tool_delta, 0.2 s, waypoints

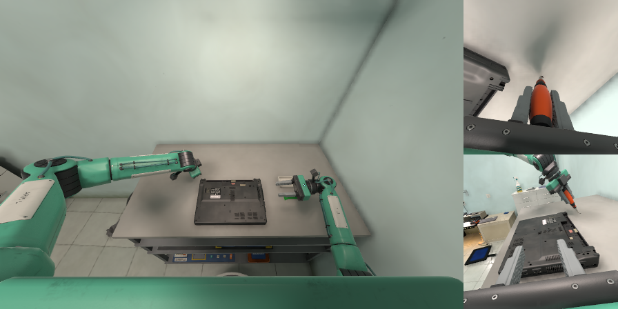R 227 641 390, -99 12 -1, -1 0 100, 50. L -196 673 533, -1 88 48, -49 -42 76, 26. Base. Head 0 46. Camera 759, 0 72 69, 100 0 0

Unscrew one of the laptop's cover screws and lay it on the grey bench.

R500500500 L500500490500500500474 B500500500
